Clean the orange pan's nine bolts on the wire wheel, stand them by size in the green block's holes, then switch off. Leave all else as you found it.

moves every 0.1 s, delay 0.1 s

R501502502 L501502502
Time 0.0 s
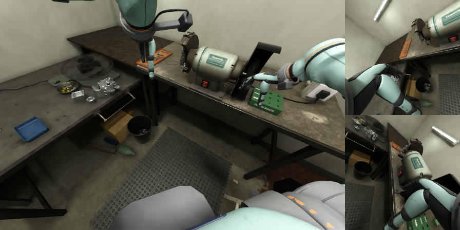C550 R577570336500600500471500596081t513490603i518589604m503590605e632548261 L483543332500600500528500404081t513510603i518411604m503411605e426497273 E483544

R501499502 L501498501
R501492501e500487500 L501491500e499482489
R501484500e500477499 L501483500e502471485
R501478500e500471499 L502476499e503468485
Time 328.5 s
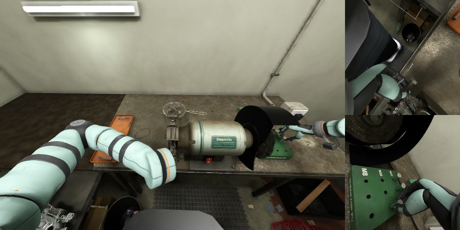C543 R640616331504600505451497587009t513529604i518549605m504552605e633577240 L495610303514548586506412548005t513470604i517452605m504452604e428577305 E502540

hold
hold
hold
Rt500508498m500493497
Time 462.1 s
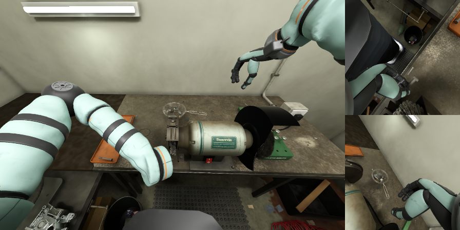C543 R557544334500600500474500596028t513519604i518560606m503559605e619538277 L493612302513551585506414551003t512469604i518454606m504453606e433546310 E502540

L503500501502500500500
hold
hold
hold
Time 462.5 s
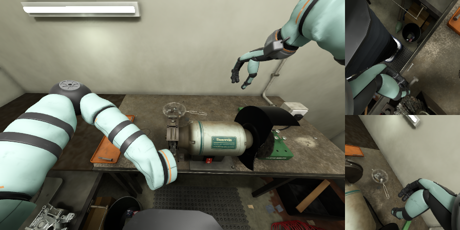C543 R557544334500600500474500596028t513519604i518560606m503559605e619538277 L495611303513548587505412548003t512469604i518454606m504453606e436546310 E502540

hold
L499501499
hold
hold
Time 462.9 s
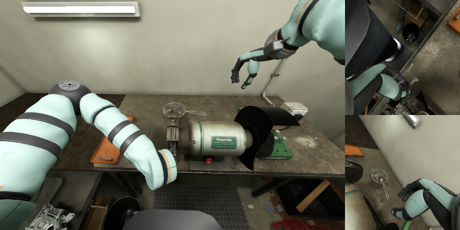C543 R557544334500600500474500596028t513519604i518560606m503559605e619538277 L495611303513548587505412548003t512469604i518454606m504453606e436546310 E502540

hold
hold
hold
hold
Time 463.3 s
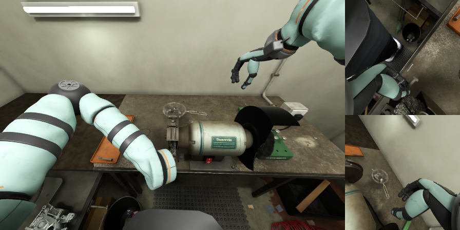C543 R557544334500600500474500596028t513519604i518560606m503559605e619538277 L494611303513548587505412548003t512469604i518454606m504453606e436546310 E502540

hold
hold
hold
hold
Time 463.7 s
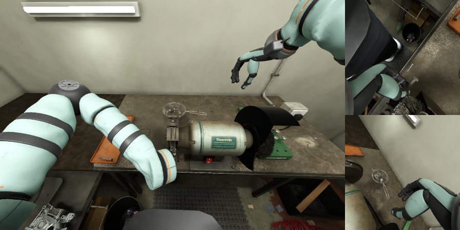C543 R557544334500600500474500596028t513519604i518560606m503559605e619538277 L494611303513548587505412548003t512469604i518454606m504453606e436546310 E502540

hold
hold
hold
hold
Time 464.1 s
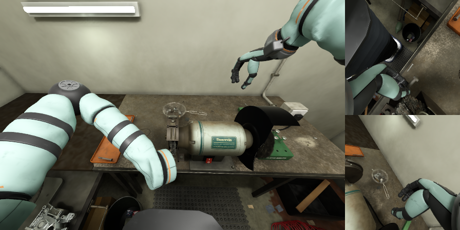C543 R557544334500600500474500596028t513519604i518560606m503559605e619538277 L494611303513548587505412548003t512469604i518454606m504453606e436546310 E502540

hold
L500500500
L500499502
L500499503t502485495i499510496
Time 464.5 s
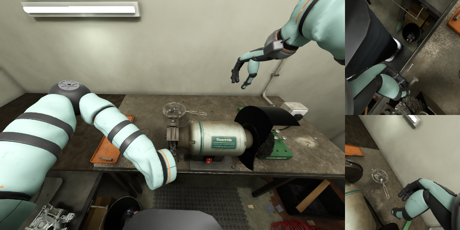C543 R557544334500600500474500596028t513519604i518560606m503559605e619538277 L494611303513548587505412548003t512469604i518454606m504453606e436546310 E502540

L500499503
L500499503
L500499502
hold
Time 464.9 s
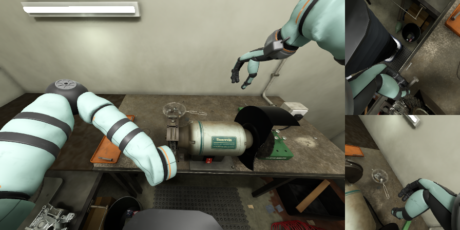C543 R557544334500600500474500596028t513519604i518560606m503559605e619538277 L494610305513548587505412548003t512468604i518454606m503452606e434545310 E502540

hold
hold
hold
hold
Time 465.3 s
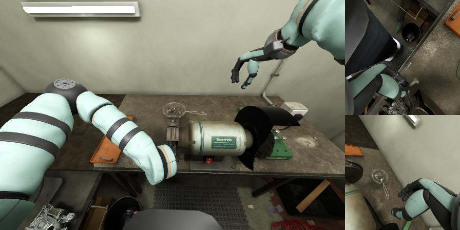C543 R557544334500600500474500596028t513519604i518560606m503559605e619538277 L494610305513548587505412548003t511468604i518454606m503451606e434545310 E502540

hold
hold
Lt504486495m500508496
hold
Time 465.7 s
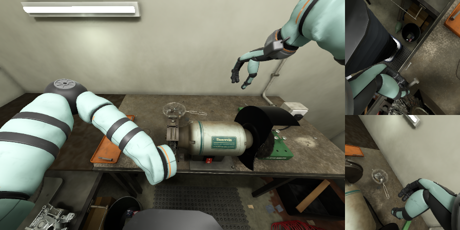C543 R557544334500600500474500596028t513519604i518560606m503559605e619538277 L494610305513548587505412548003t511468604i518454606m503451606e434545310 E502540

hold
hold
hold
hold
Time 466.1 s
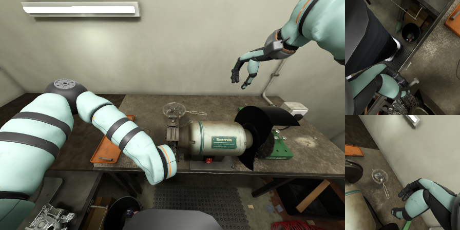C543 R557544334500600500474500596028t513519604i518560606m503559605e619538277 L494610305513548587505412548003t511468604i518454606m503451606e434545310 E502540

hold
hold
hold
hold
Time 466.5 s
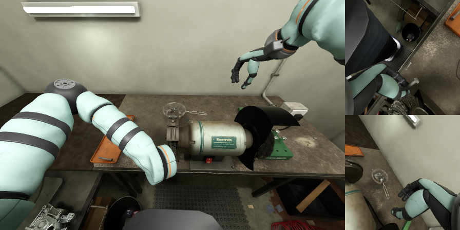C543 R557544334500600500474500596028t513519604i518560606m503559605e619538277 L494610305513548587505412548003t511468604i518454606m503451606e434545310 E502540

hold
hold
hold
Lt504486495
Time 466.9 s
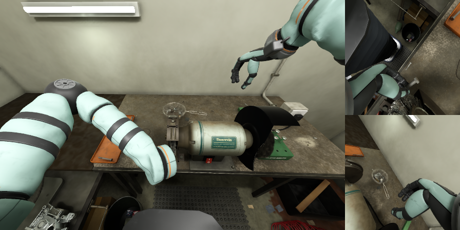C543 R557544334500600500474500596028t513519604i518560606m503559605e619538277 L494610305513548587505412548003t511468604i518454606m503451606e434545310 E502540

hold
hold
hold
hold
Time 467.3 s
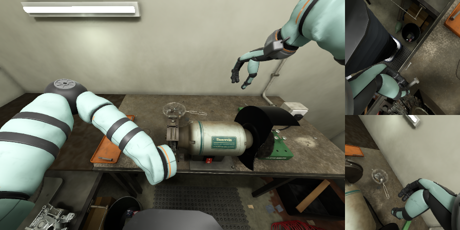C543 R557544334500600500474500596028t513519604i518560606m503559605e619538277 L494610305513548587505412548003t512468604i518454606m503451606e434545310 E502540

hold
hold
hold
hold
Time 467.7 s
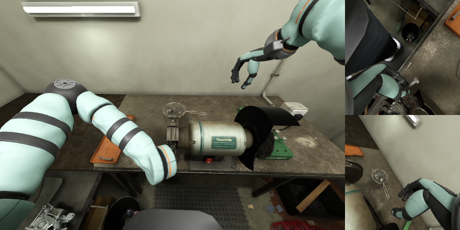C543 R557544334500600500474500596028t513519604i518560606m503559605e619538277 L494610305513548587505412548003t512468604i518454606m503451606e434545310 E502540

hold
hold
hold
hold
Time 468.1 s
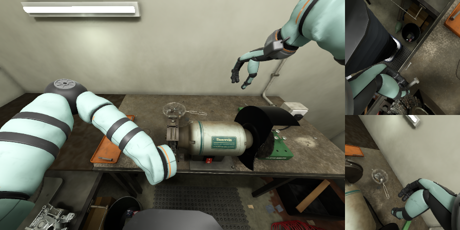C543 R557544334500600500474500596028t513519604i518560606m503559605e619538277 L494610305513548587505412548003t512468604i518454606m503451606e434545310 E502540

hold
hold
hold
hold
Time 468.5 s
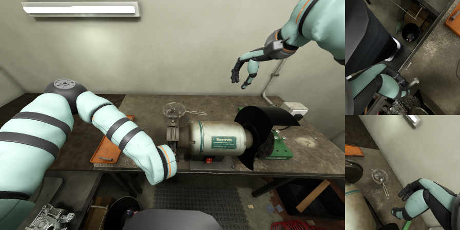C543 R557544334500600500474500596028t513519604i518560606m503559605e619538277 L494610305513548587505412548003t512468604i518454606m503451606e434545310 E502540

hold
hold
hold
hold
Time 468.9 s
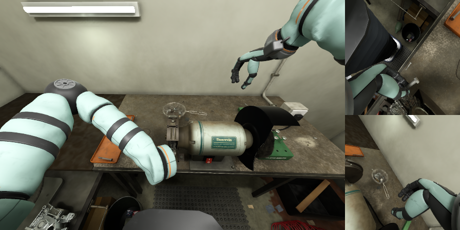C543 R557544334500600500474500596028t513519604i518560606m503559605e619538277 L494610305513548587505412548003t512468604i518454606m503451606e434545310 E502540

Lt505487495
hold
hold
hold
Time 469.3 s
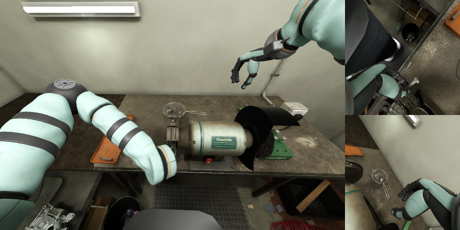C543 R557544334500600500474500596028t513519604i518560606m503559605e619538277 L494610305513548587505412548003t512468604i518454606m503451606e434545310 E502540

hold
hold
hold
hold
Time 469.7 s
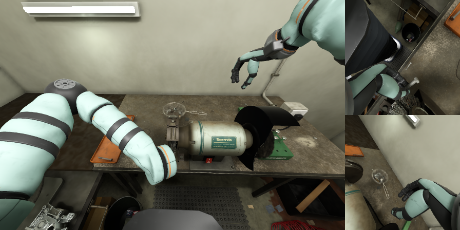C543 R557544334500600500474500596028t513519604i518560606m503559605e619538277 L494610305513548587505412548003t512468604i518454606m503452606e434545310 E502540

hold
hold
hold
hold
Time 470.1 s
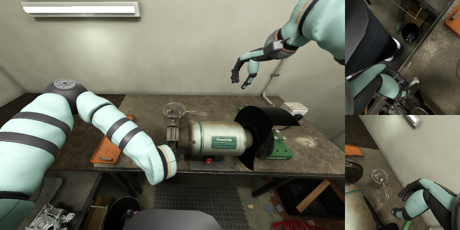C543 R557544334500600500474500596028t513519604i518560606m503559605e619538277 L494610305513548587505412548003t512468604i518454606m503452606e434545310 E502540

hold
hold
hold
hold
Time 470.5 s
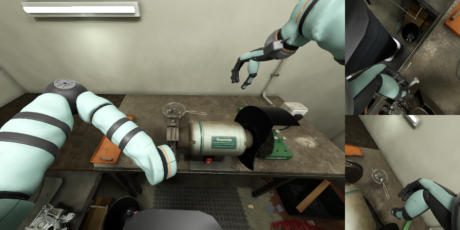C543 R557544334500600500474500596028t513519604i518560606m503559605e619538277 L494610305513548587505412548003t512468604i518454606m503452606e434545310 E502540

hold
hold
hold
hold
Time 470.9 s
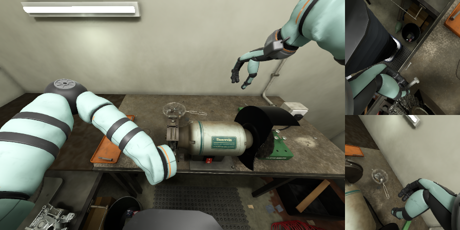C543 R557544334500600500474500596028t513519604i518560606m503559605e619538277 L494610305513548587505412548003t512468604i518454606m503452606e434545310 E502540

hold
hold
hold
hold
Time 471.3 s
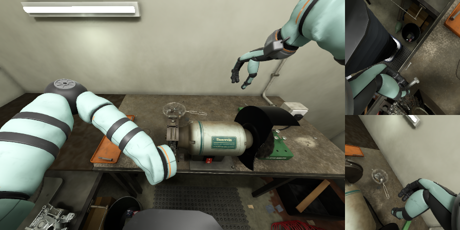C543 R557544334500600500474500596028t513519604i518560606m503559605e619538277 L494610305513548587505412548003t512468604i518454606m503452606e434545310 E502540

hold
hold
hold
hold
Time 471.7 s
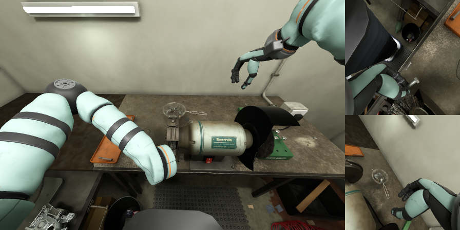C543 R557544334500600500474500596028t513519604i518560606m503559605e619538277 L494610305513548587505412548003t512468604i518454606m503452606e434545310 E502540

hold
hold
hold
hold
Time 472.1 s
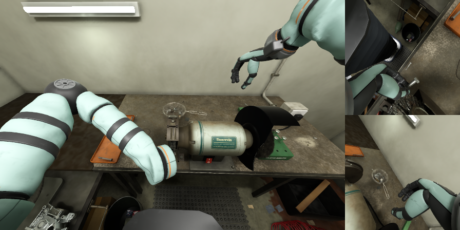C543 R557544334500600500474500596028t513519604i518560606m503559605e619538277 L494610305513548587505412548003t512468604i518454606m503452606e434545310 E502540

hold
hold
hold
hold
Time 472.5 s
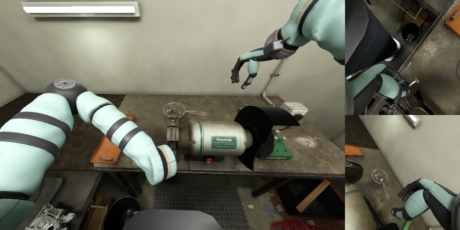C543 R557544334500600500474500596028t513519604i518560606m503559605e619538277 L494610305513548587505412548003t512468604i518454606m503452606e434545310 E502540

hold
hold
hold
hold
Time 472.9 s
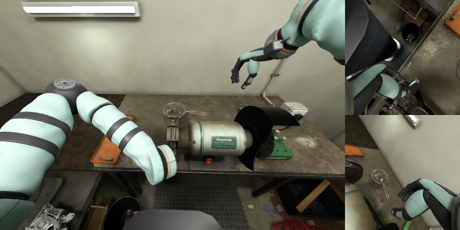C543 R557544334500600500474500596028t513519604i518560606m503559605e619538277 L494610305513548587505412548003t512468604i518454606m503452606e434545310 E502540

hold
hold
hold
hold
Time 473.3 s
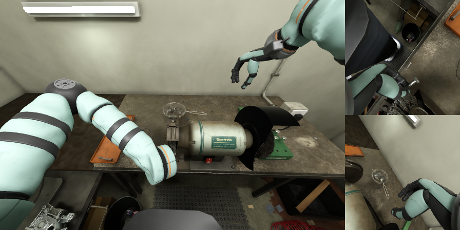C543 R557544334500600500474500596028t513519604i518560606m503559605e619538277 L494610305513548587505412548003t512468604i518454606m503452606e434545310 E502540

hold
hold
hold
hold
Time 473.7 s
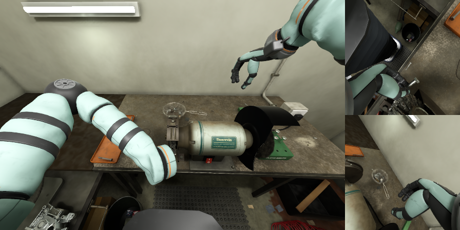C543 R557544334500600500474500596028t513519604i518560606m503559605e619538277 L494610305513548587505412548003t512468604i518454606m503452606e434545310 E502540

hold
hold
hold
hold
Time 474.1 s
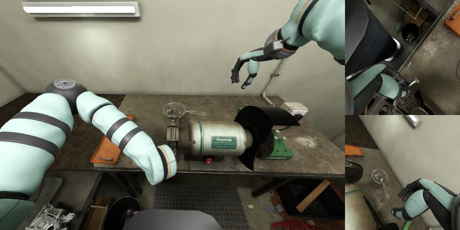C543 R557544334500600500474500596028t513519604i518560606m503559605e619538277 L494610305513548587505412548003t512468604i518454606m503452606e434545310 E502540

hold
hold
Lt503487495m501509496
hold
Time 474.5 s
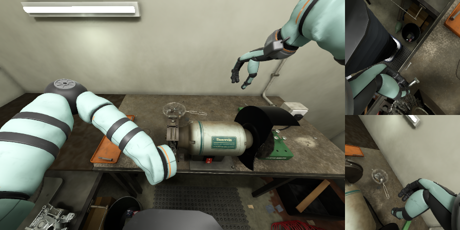C543 R557544334500600500474500596028t513519604i518560606m503559605e619538277 L494610305513548587505412548003t512468604i518454606m503452606e434545310 E502540

hold
hold
hold
hold
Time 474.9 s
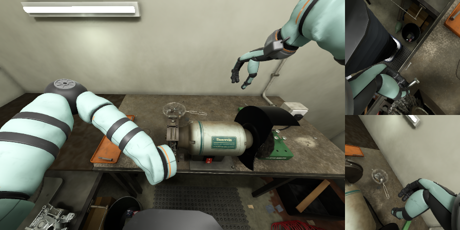C543 R557544334500600500474500596028t513519604i518560606m503559605e619538277 L494610305513548587505412548003t512468604i518454606m504452606e434545310 E502540

hold
hold
hold
hold
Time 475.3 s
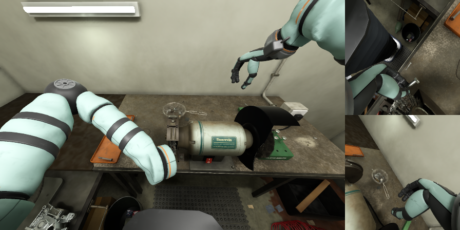C543 R557544334500600500474500596028t513519604i518560606m503559605e619538277 L494610305513548587505412548003t512468604i518454606m504452606e434545310 E502540

hold
hold
hold
hold
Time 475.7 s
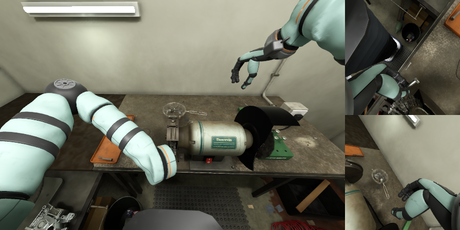C543 R557544334500600500474500596028t513519604i518560606m503559605e619538277 L494610305513548587505412548003t512468604i518454606m504452606e434545310 E502540

hold
hold
hold
hold
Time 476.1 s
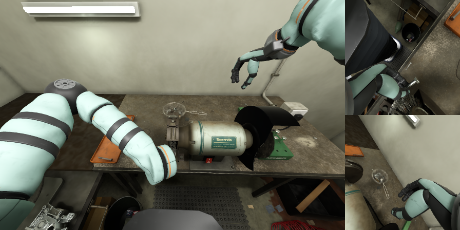C543 R557544334500600500474500596028t513519604i518560606m503559605e619538277 L494610305513548587505412548003t512468604i518454606m504452606e434545310 E502540

hold
hold
hold
hold
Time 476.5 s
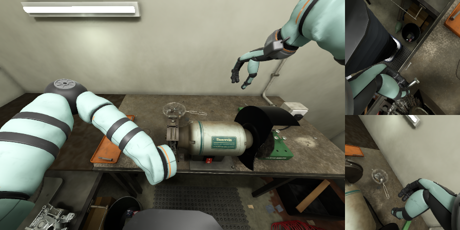C543 R557544334500600500474500596028t513519604i518560606m503559605e619538277 L494610305513548587505412548003t512468604i518454606m504452606e434545310 E502540

hold
hold
hold
hold
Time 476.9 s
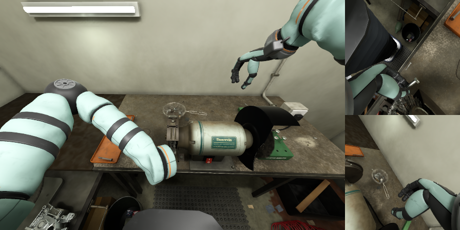C543 R557544334500600500474500596028t513519604i518560606m503559605e619538277 L494610305513548587505412548003t512468604i518454606m504452606e434545310 E502540

hold
hold
Lt505487496
hold
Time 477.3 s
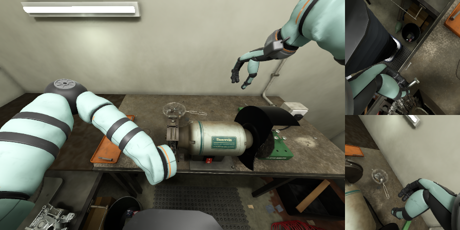C543 R557544334500600500474500596028t513519604i518560606m503559605e619538277 L494610305513548587505412548003t512468604i518454606m504452606e434545310 E502540

hold
hold
hold
hold
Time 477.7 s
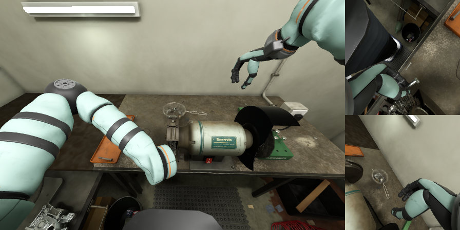C543 R557544334500600500474500596028t513519604i518560606m503559605e619538277 L494610305513548587505412548003t512468605i518454606m504452606e434545310 E502540

hold
hold
hold
hold
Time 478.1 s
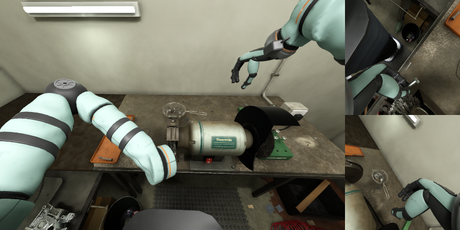C543 R557544334500600500474500596028t513519604i518560606m503559605e619538277 L494610305513548587505412548003t512468605i518454606m504452606e434545310 E502540

hold
hold
hold
L501501499
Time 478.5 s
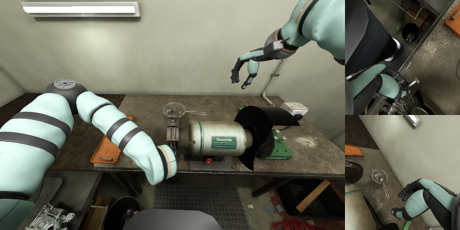C543 R557544334500600500474500596028t513519604i518560606m503559605e619538277 L494610305513548587505412548003t512468605i518454606m504452606e434545310 E502540

L501501498
L500501498
L500502498
L500502498
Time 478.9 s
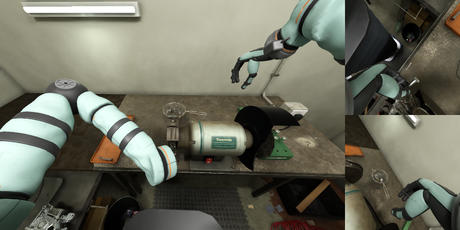C543 R557544334500600500474500596028t513519604i518560606m503559605e619538277 L495610305513548587505412548003t513469605i518454606m504452606e435545310 E502540

L499502498
L497503496499500500500t502486495m500506497
L494504495497500500500
L489503495493500501500
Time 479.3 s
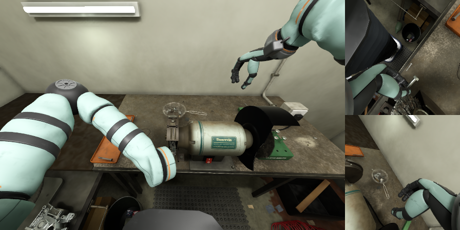C543 R557544334500600500474500596028t513519604i518560606m503559605e619538277 L494611304513548587505412548003t514469605i517454606m504454605e434545310 E502540

L483502497489499501500
L480502500486495499500
L480501503485492498500
L483499506485488496500
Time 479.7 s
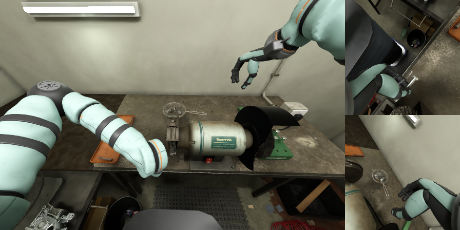C543 R557544334500600500474500596028t513519604i518560606m503559605e619538277 L487612303510561578504421561003t514469605i517454606m503454605e423545308 E502540

L487498507485484495500t500486494m500504498
L490498508485481494500
L491499509485480494500
L490499509486480494500
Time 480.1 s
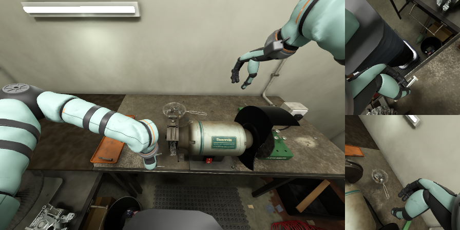C543 R557544334500600500474500596028t513519604i518560606m503559605e619538277 L481611306499578563482438576003t513469604i517454606m503454605e411545303 E502540

L490499509486480493500
L490499509486480493500
L490499510486481494500
L490499510486481494500
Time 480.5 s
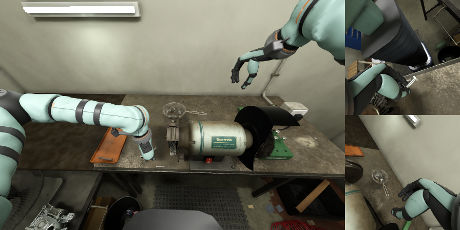C543 R557544334500600500474500596028t513519604i518560606m503559605e619538277 L476611309491590543453459578003t513469604i517454606m503454605e403546299 E502540

L490499509486480493500
L490500509486480493500
L490500510486481494500
L489500510486481494500
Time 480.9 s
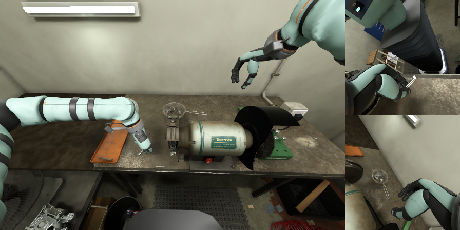C543 R557544334500600500474500596028t513519604i518560606m503559605e619538277 L471610313491598518428481567003t513469604i517454606m503454605e396548294 E502540

L490500508487482494500t500486495m501504498
L494500505492489496500
L498500501497496499500
hold
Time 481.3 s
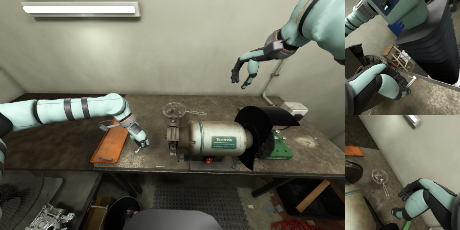C543 R557544334500600500474500596028t513519604i518560606m503559605e619538277 L468610316497600499413498549003t512469604i517454606m503454605e392550291 E502540

hold
hold
hold
L496501503494492497500
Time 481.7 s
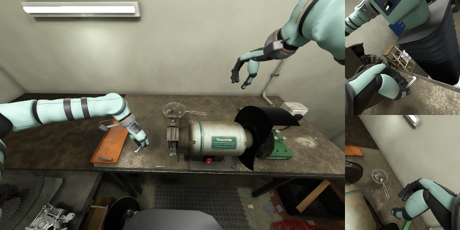C543 R557544334500600500474500596028t513519604i518560606m503559605e619538277 L467610316497600498413498548003t512469604i517454606m503453605e392550291 E502540

L491500508488483494500
L490499509485481493500
R499501499 L491498509484482493500
R494502499e493497507 L493495508483483494500e493511493
